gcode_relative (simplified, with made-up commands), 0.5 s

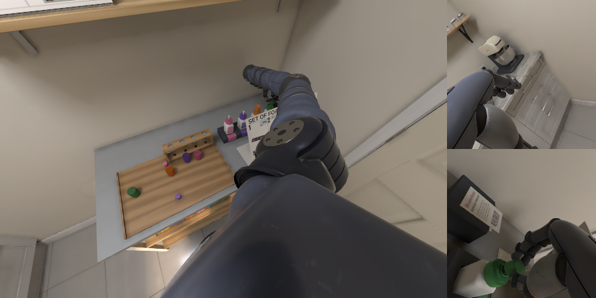R 287 -796 168, -34 -1 -94, -58 -78 22, 13, tips 14 31 123, 23 59 125, 6 59 125, -10 43 56, -22 42 51. L 429 419 391, 32 11 -94, -88 -32 -34, 96, tips 15 12 123, 21 -106 124, 4 -106 125, -13 -107 122, -28 -104 102. Base. Head -54 55. Camera 93 -58 708, 34 -46 -82, -81 -59 0

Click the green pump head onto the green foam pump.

T1 G91 G1 X0.1 Y1.2 Z-7.1 A0.6 B-0.1 C0.0 S17.8
T1 M100 (thumb) -0.9 -16.5 3.8
T1 M100 (index) 1.6 11.6 2.7
T1 M100 (middle) 0.2 11.4 3.9
